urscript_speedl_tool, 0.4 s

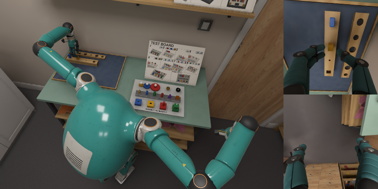R 448 811 300, 0 100 0, 17 0 98, 126, tips 0 -75 146, 12 74 147, -12 74 147. L -489 924 1087, -1 100 0, 15 0 99, 29, tips 0 23 145, 12 -23 146, -12 -22 146. Base. Camera 1824, 4 80 60, 100 -5 0

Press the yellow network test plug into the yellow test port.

speedl(in_tool([0.000, 0.000, 0.000, 0.00, 0.00, 0.00]), a=5) # right
rq_move(0) # right
set_thumb([0.000, 0.000, 0.000]) # right
set_index([0.000, 0.000, 0.000]) # right
set_middle([0.000, 0.000, 0.000]) # right
speedl(in_tool([-0.002, 0.001, 0.039, 0.01, -0.01, 0.03]), a=5) # left
rq_move(196) # left
set_thumb([0.000, 0.000, 0.000]) # left
set_index([0.000, 0.000, 0.000]) # left
set_middle([0.000, 0.000, 0.000]) # left
set_base([0.000, 0.000, 0.000])
